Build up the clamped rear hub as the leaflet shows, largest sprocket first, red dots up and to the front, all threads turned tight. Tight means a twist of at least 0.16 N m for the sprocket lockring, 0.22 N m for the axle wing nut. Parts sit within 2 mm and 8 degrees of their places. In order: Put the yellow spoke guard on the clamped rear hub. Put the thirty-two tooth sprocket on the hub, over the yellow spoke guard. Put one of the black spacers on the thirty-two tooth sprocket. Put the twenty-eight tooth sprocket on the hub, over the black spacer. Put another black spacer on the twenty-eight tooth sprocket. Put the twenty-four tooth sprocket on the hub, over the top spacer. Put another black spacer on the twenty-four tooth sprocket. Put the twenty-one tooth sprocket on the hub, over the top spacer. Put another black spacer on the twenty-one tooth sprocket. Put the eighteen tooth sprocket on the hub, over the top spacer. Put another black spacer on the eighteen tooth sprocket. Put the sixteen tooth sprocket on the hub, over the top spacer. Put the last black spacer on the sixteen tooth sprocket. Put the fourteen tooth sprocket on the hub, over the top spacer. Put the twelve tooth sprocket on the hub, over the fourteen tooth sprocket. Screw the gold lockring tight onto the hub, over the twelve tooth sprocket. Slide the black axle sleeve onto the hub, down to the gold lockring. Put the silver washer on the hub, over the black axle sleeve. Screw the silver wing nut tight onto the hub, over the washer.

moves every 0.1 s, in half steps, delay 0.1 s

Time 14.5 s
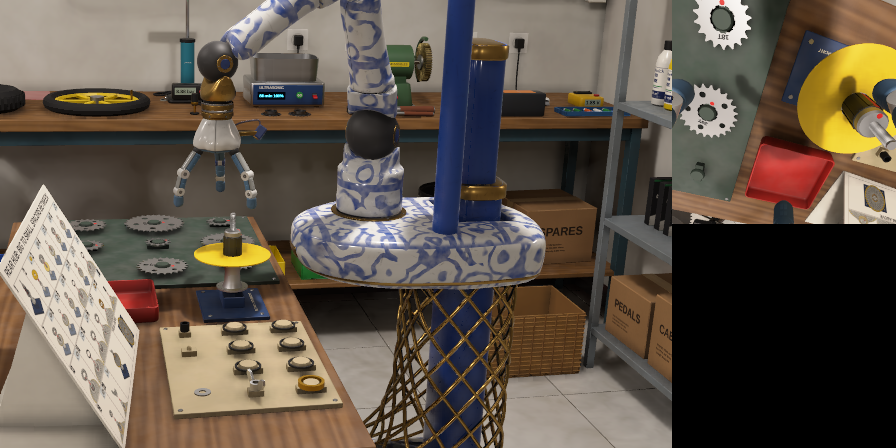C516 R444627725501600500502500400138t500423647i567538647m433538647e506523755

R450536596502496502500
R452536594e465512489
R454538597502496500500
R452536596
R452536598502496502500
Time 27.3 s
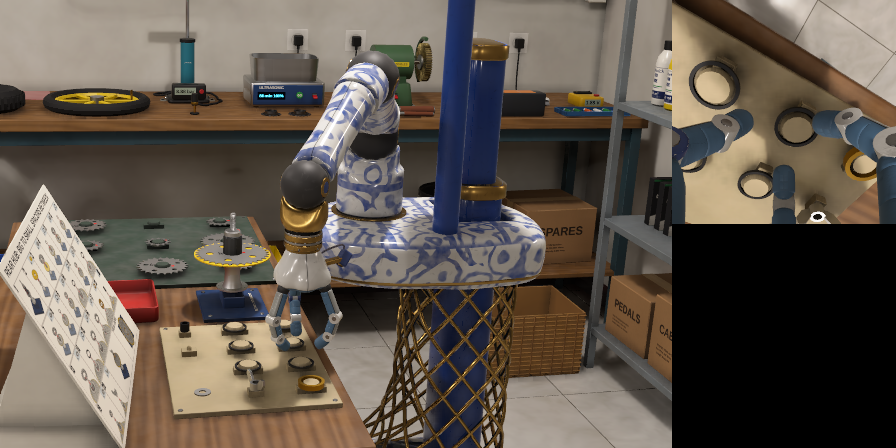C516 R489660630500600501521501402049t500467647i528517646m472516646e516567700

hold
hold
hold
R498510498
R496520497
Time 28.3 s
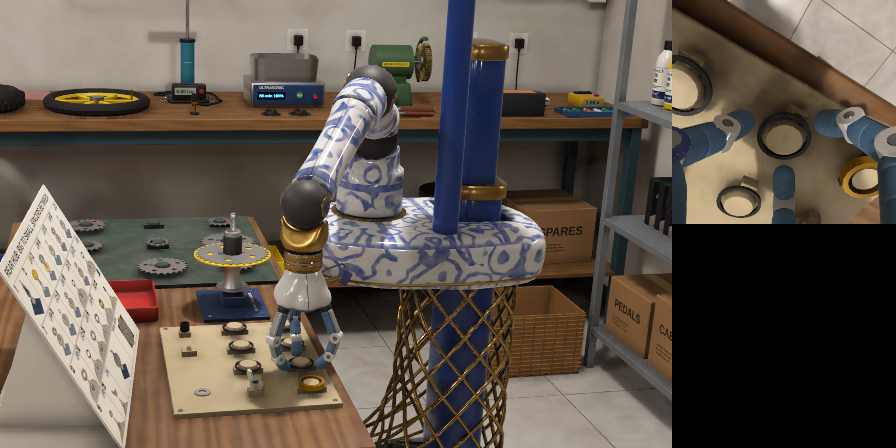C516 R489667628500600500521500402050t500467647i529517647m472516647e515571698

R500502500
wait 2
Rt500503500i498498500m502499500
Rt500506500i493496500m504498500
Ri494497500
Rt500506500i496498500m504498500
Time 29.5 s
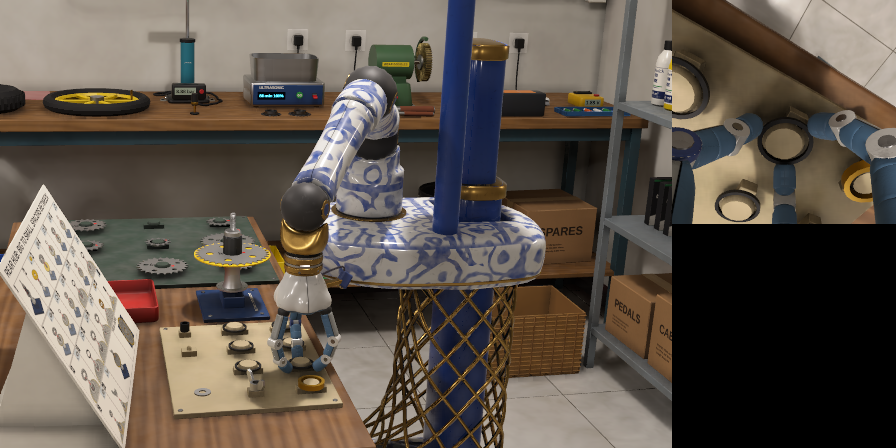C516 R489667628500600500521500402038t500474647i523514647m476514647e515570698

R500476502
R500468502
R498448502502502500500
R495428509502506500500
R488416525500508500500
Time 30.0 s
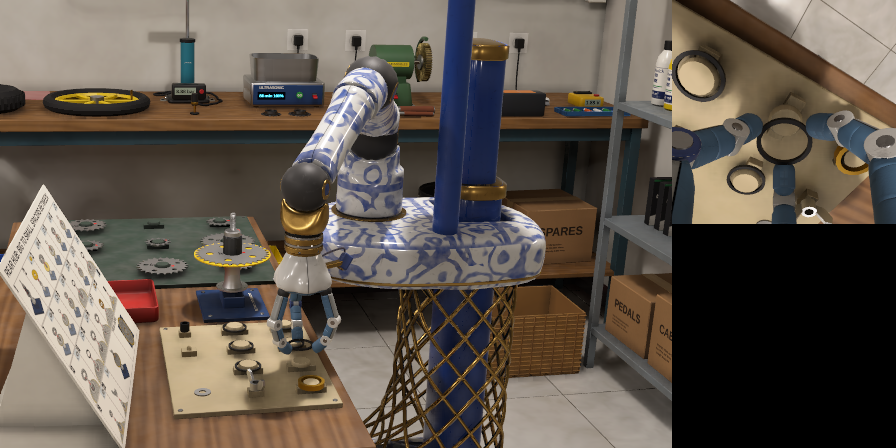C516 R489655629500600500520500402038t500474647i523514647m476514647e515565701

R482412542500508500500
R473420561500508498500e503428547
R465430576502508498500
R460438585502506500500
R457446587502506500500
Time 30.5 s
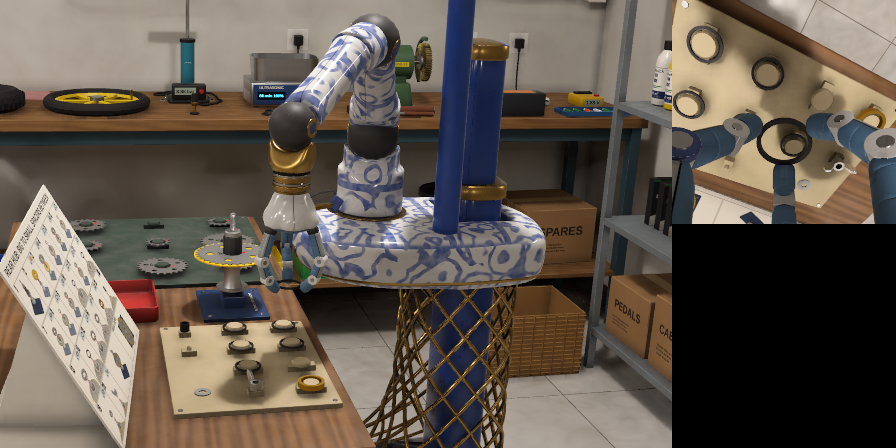C516 R481636645500600499513499401038t500474647i523514647m476514647e516546714

R457448589502508500500
R457452589502508500500i497499499
R457456593502508500500
R454464597502508500500e498460560
R452474598504506501500
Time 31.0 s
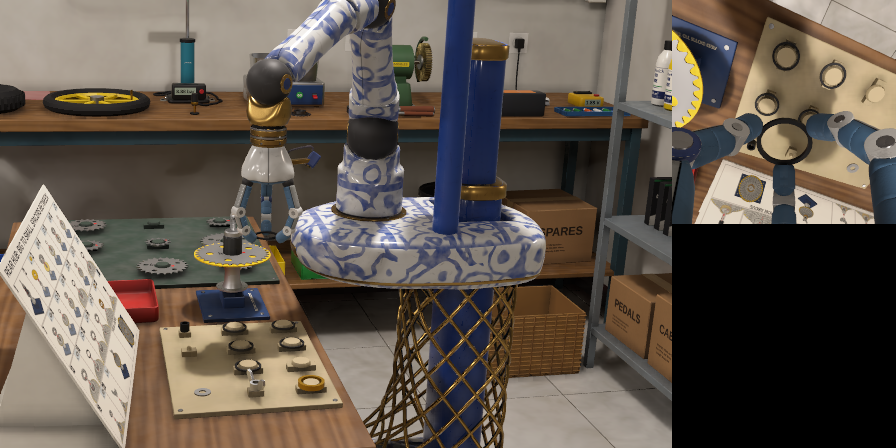C516 R470624669500600499506499400038t500474647i523514647m476514647e514532732

R454484599504506501500
R452492598502508500500
R454496595502508500500
R462500582502506500500
R468508568502506500500
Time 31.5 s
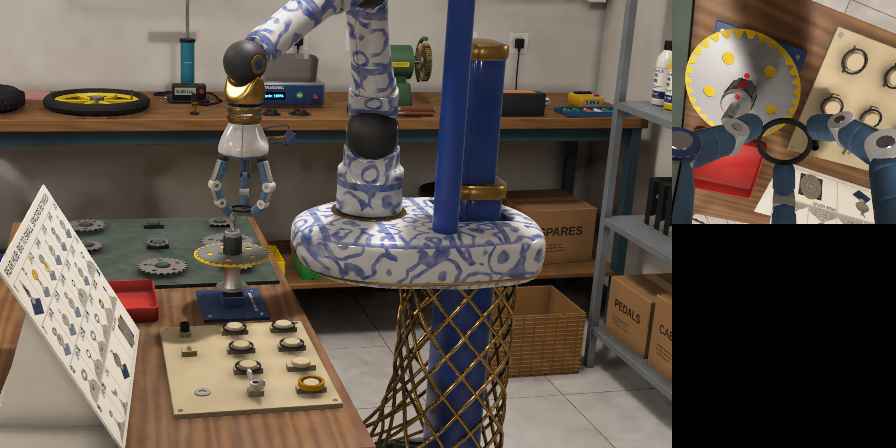C516 R459622693500600499500499400038t500474647i523514647m476514647e512525746

R477524547
R486538528502504500500
R494542511502504500500
R500536502
R500522500500502500500
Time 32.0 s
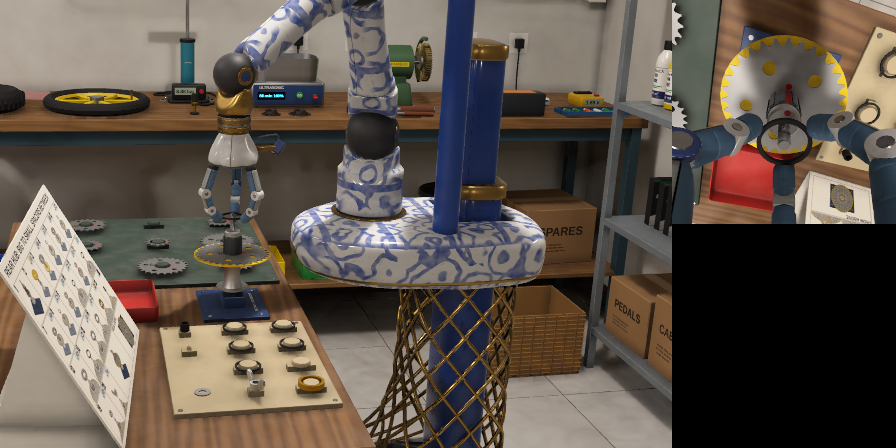C516 R456630700500600500496500400038t500474647i523514647m476514647e509526745

hold
hold
hold
R500504500
R502510500
R502514502
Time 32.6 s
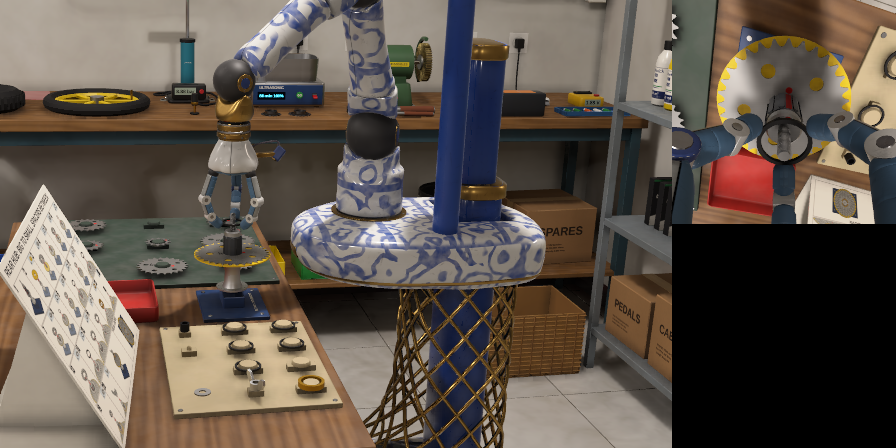C516 R456632700500600500496500400038t500474647i523514647m476514647e509526744

R502512502
R500512500
R500512500
R500516500
R500518500e502506486
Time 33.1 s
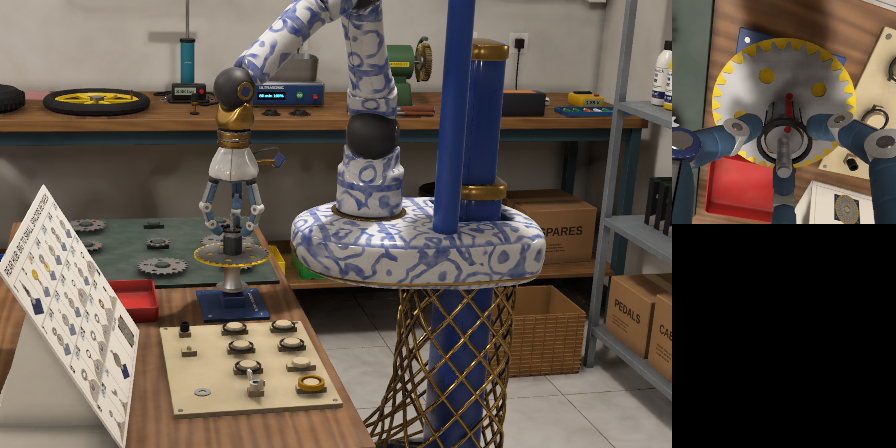C516 R456635701500600500496500400038t500474647i523514647m476514647e508527742

R500520500
R500520500
R500520500
R500520500i498498499m504499499
R500518500
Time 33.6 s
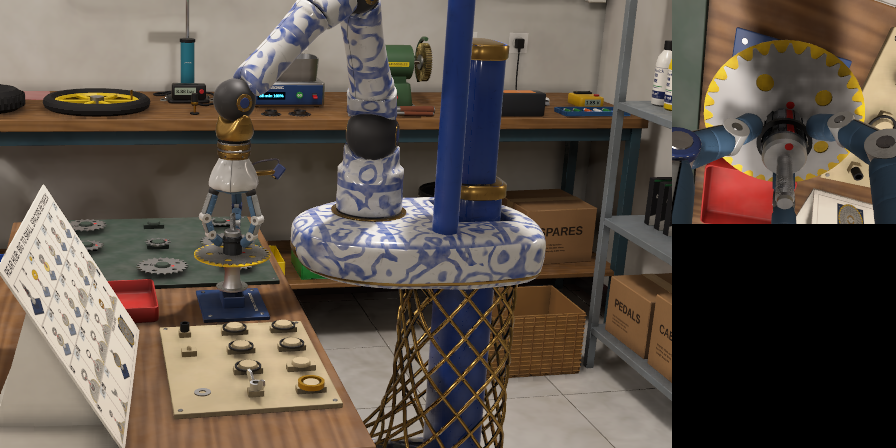C516 R456640701500600500496500400038t500474647i523514647m475514647e508528739

R500516500t500502499i499499499m503499499
R500510500t500501500i499500500m500499500
R500504500t500499500i500501500m499500500
Rt500498500i501501500m498500500
Rt500498500i502501500m498501500
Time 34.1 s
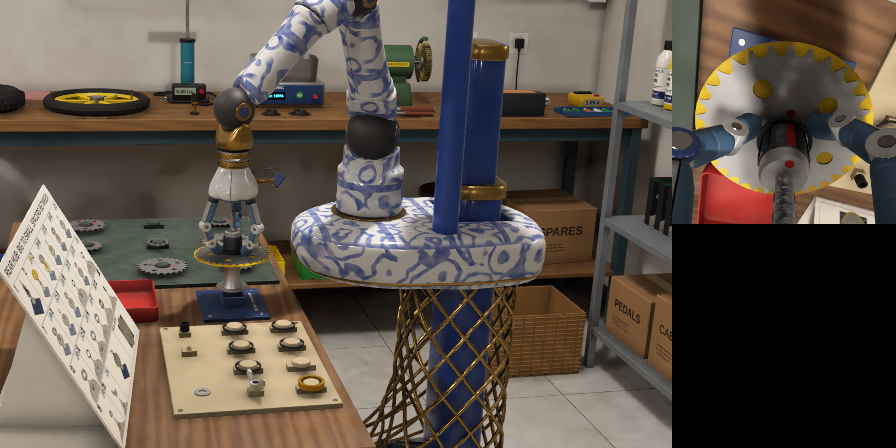C516 R456644701500600500496500400040t500473647i524514647m475515647e507529738

Rt500497500i502501500m497501500
Rt500494500i505503500m495503500
Ri504502500m497502500
hold
hold
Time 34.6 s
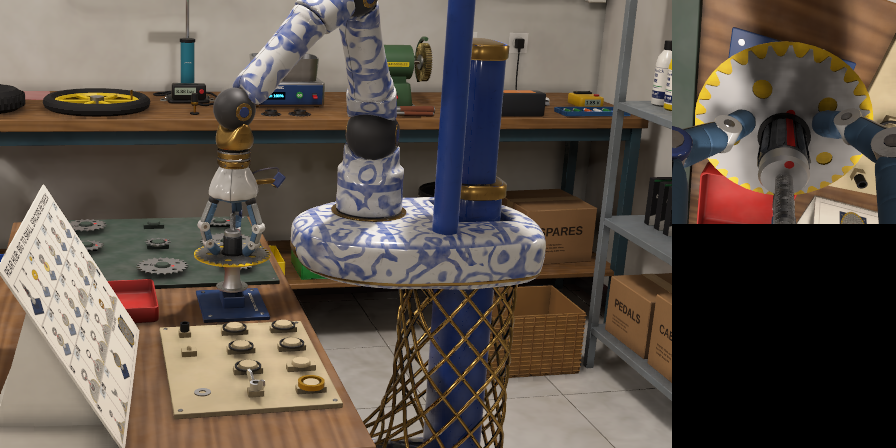C516 R456644701500600500496500400052t500466647i528517647m471517647e507529738

hold
Rt500501500
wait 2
R500476500t500495500i505502500m496502500
R500450500500502500500t500489500i509505500m491505500
R502432502500504500500t500485500i513507500m487508500
R500426502500506500500t500483500i515509500m485509500
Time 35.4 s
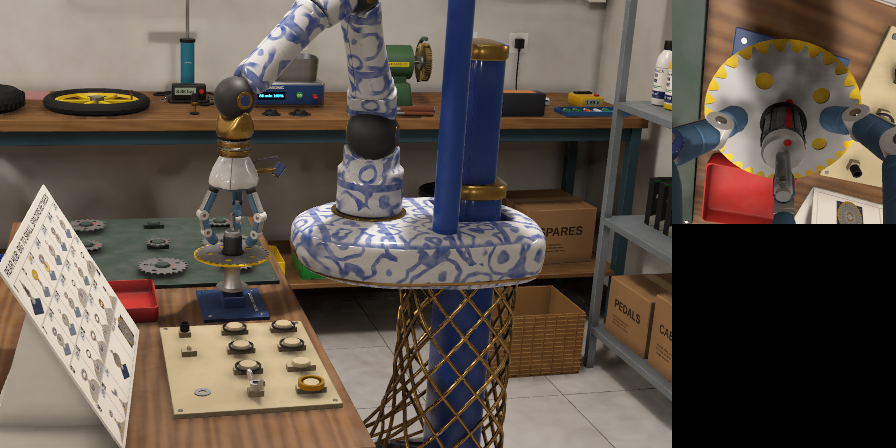C516 R456635701500600500494500400069t500457647i536521647m463521647e509527743

R499430504500506500500t500482500i516509500m484509500
R499442510502506500500t500482499i517509499m484509499
R496464526502506500500t500485499i514508499m486508499
R494484546500506500500
R493504568500506498500i505503500
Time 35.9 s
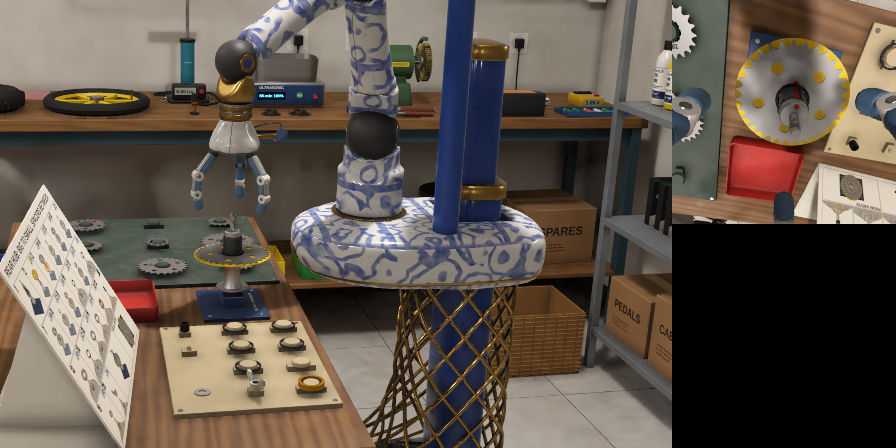C516 R456623704500600500490500401117t500433647i557533647m443533647e511523751

R488518583500508500500
R487534591500510500500
R489542595502510500500
R489548595502510500500
R487548595502510500500
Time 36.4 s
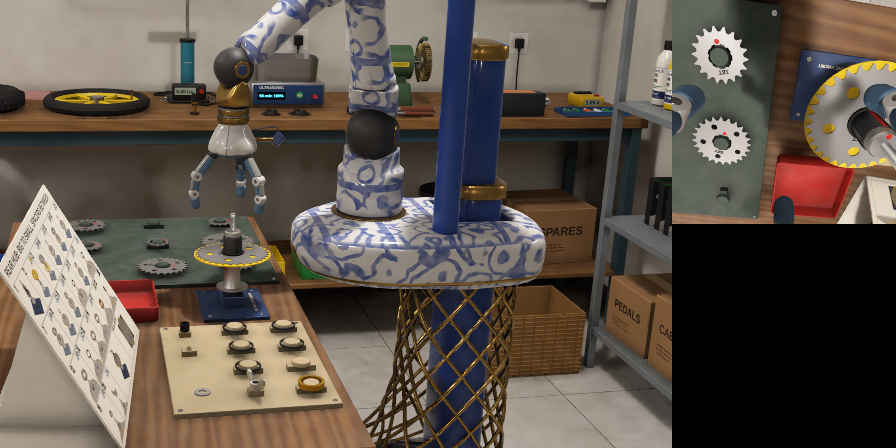C516 R453630727500600500482500402123t500431646i561535647m440534646e511521761

R489550593502510500500e490502497
R489550593502510500500
R489550593500510500500
R487550595500510500500
R487552595502510500500
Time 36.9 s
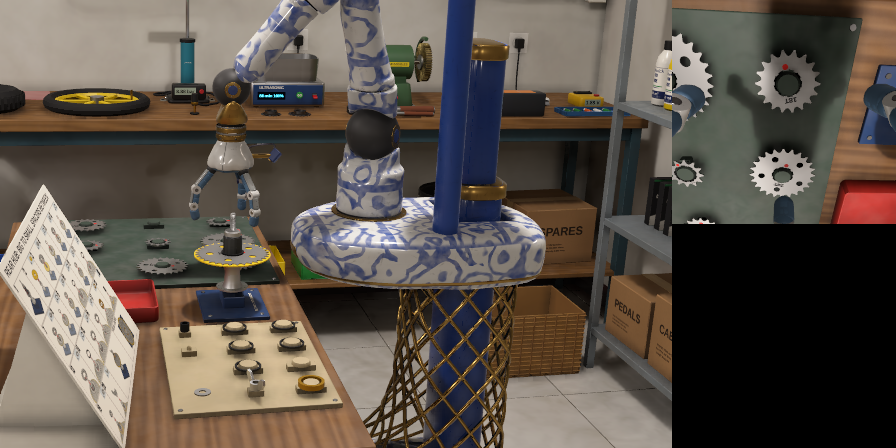C516 R450645754501600499472499404123t500431646i561535647m440534646e505522760

R487552595502510500500
R489550593502508502500
R489548589502508502500
R491542578502508500500
R491536565502508500500
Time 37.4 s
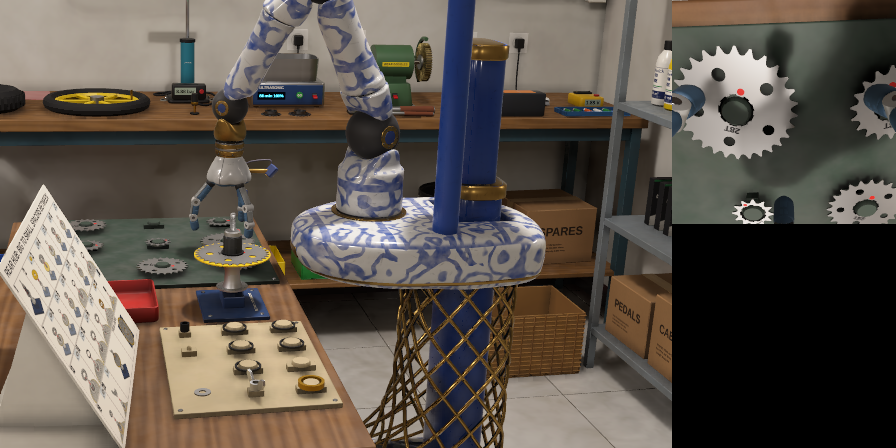C516 R447657777500600500465500406123t500431646i561535647m440534646e489527760

R493526548
R496516532500504502500
R498506516
hold
hold
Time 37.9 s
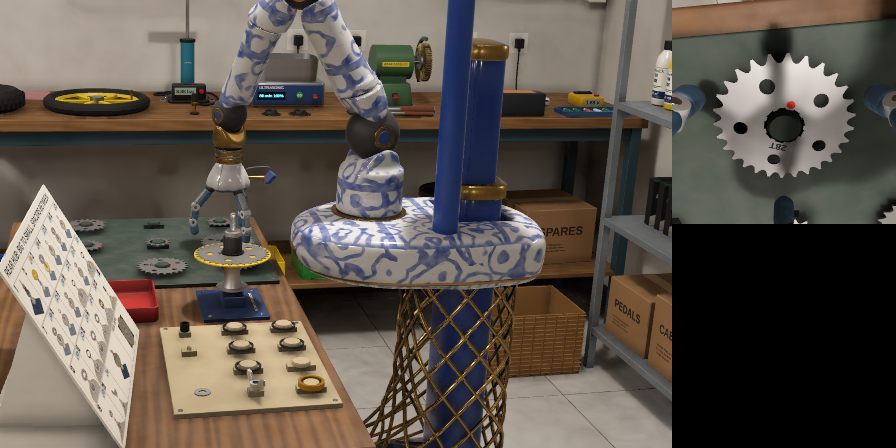C516 R446661785500600500462500408123t500431646i561535647m440534646e483529763

hold
R502510500502500498500
R502520498
R500522498
R500518500
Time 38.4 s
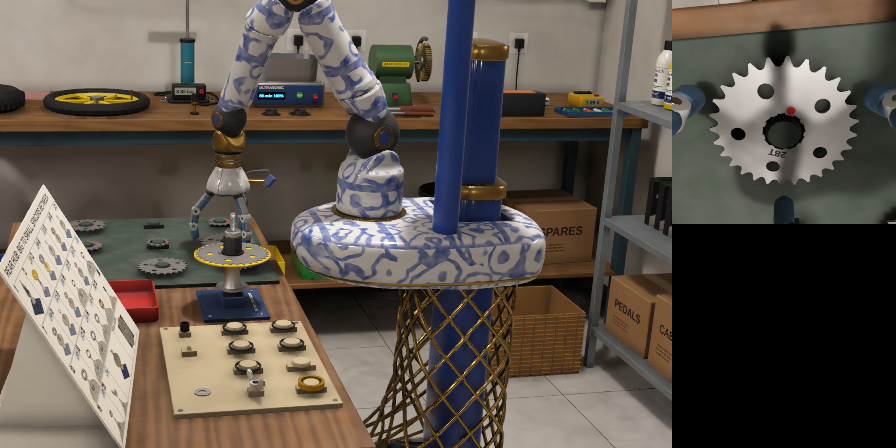C516 R447665785501600501462501408123t500431646i561535647m440534646e480531762

R500514500
R500514500
hold
hold
R500500500
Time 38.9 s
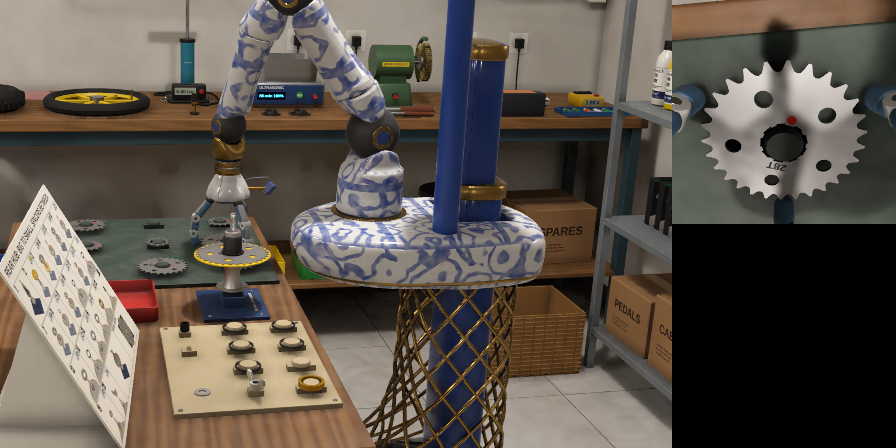C516 R447667785501600501462501408123t500431646i561535647m440534646e477532763

hold
R500500500t500504500i498499500m503498500
Rt500506500i496498500m505497500
hold
Ri496498500m504498500
Ri496497500
Rt500499501i497498501m504498501
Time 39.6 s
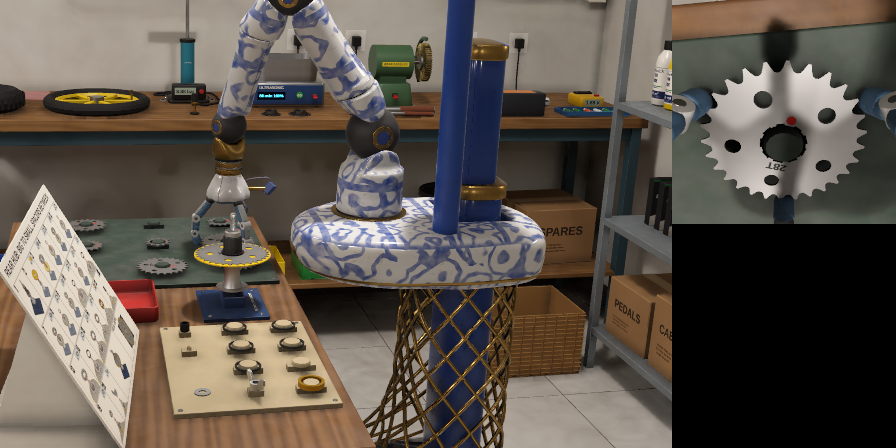C516 R447667785501600501462501408112t500436646i555532647m445532646e477532763

R500498500t500502501i495497501m507496501
R500492500t500502501e507498491
R500484500t500505500i494497500m507496500
R501476496
R501470490500498500500
R504460474500496500500
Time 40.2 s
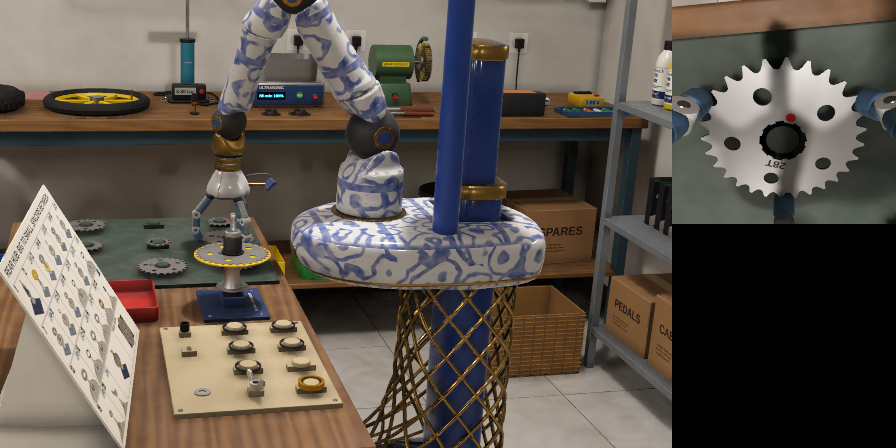C516 R447664784500600501462501408110t500436647i555531647m447531646e482530761

R506450454500494500500i494497501
R509446435500492500500
R511448423500490500500
R510446413500488500500e567480495
R511446409500490498500e560482504
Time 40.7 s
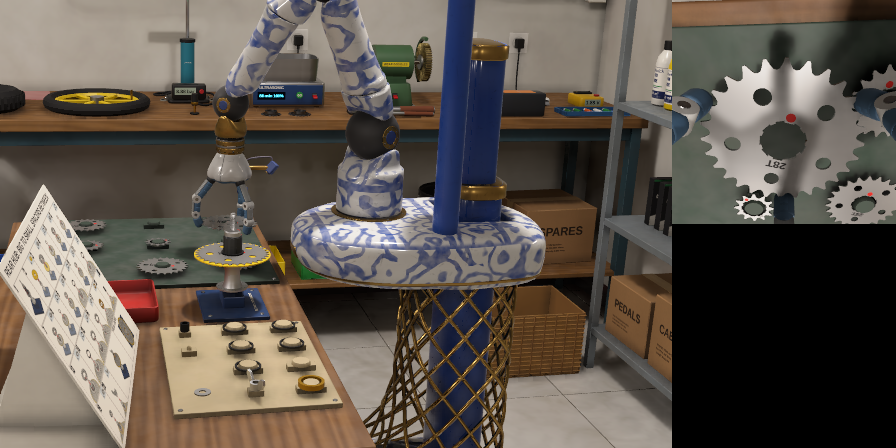C516 R448652771500600501467500405110t500436647i555531647m447531646e496525759

R511446405500490498500
R511444405500490500500
R511444405498490500500
R511446407498490500500
R511446405498490500500
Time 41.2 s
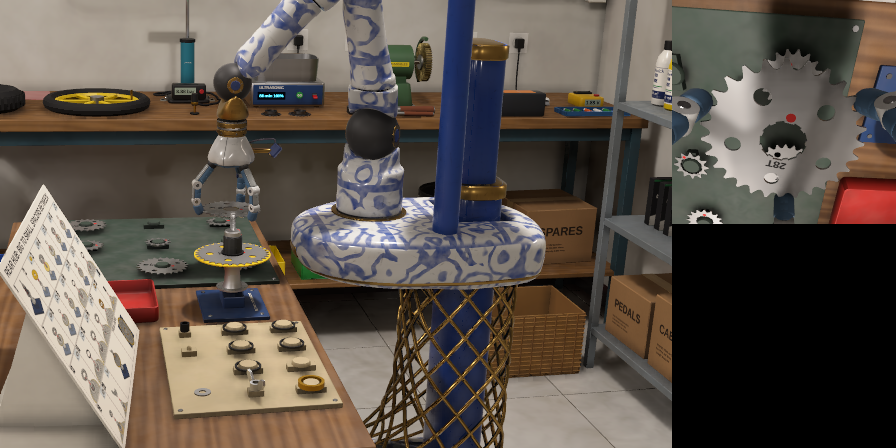C516 R451638747500600501476501403110t500436647i555531647m447531646e509521763

R512446403498490498500
R512450403498488498500
R512458401498488500500
R512466399498490500500
R512476403498490500500e502512446
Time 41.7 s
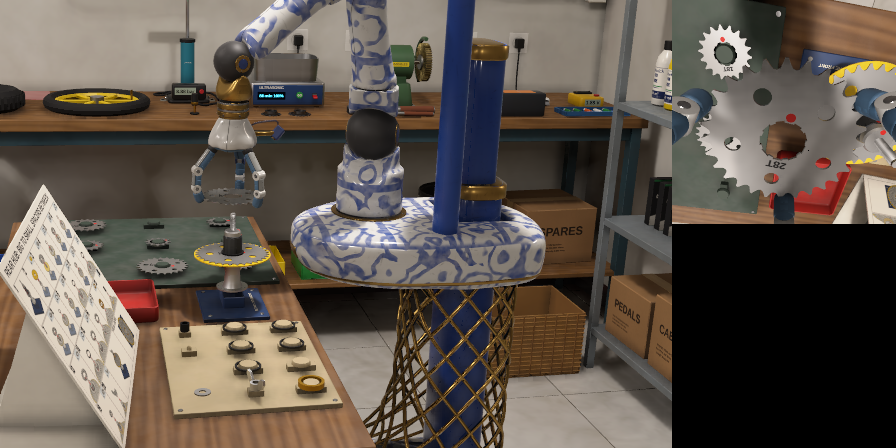C516 R454624719499600501487501401110t500436647i555531647m447531646e512521758

R510488413498492498500
R508502430498492500500
R504524456498494500500
R503540476498494500500
R501542490498494500500
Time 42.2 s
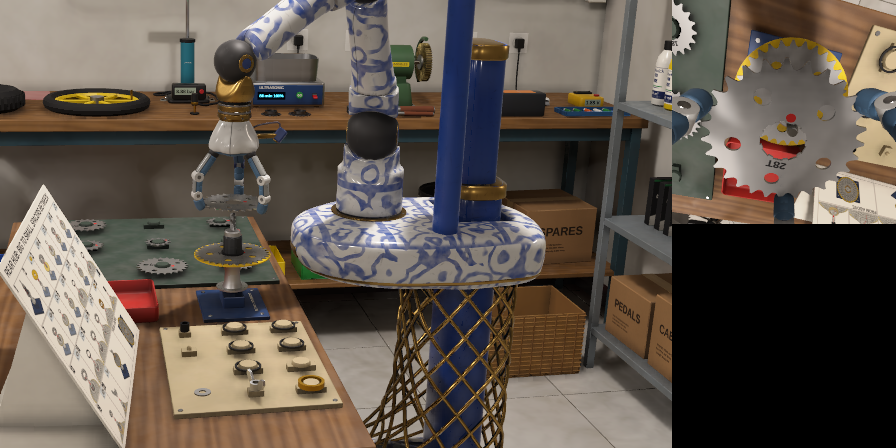C516 R456625701500600501493501400110t500436647i555531647m447531646e511525746

R500536498
R500522502
hold
hold
hold
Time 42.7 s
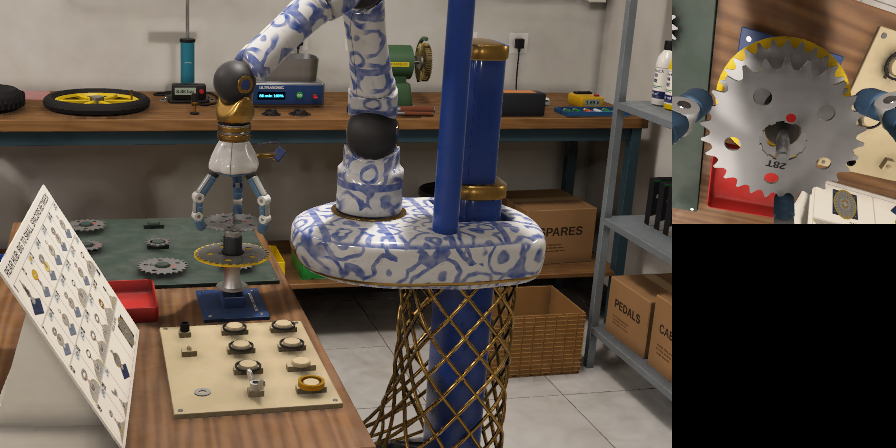C516 R456631700500600500496500400110t500436647i555531647m447531646e510526744

R498506500
R498512500
R498514500
R500514500
R500514500
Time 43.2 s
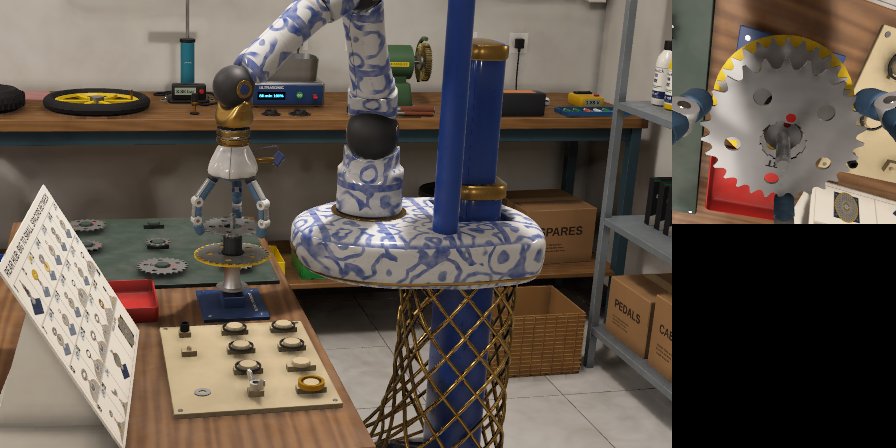C516 R456634700500600500496500400110t500436647i555531647m447531646e509527742

R500514500
R500518500
R500520500
R500522500
R500522500
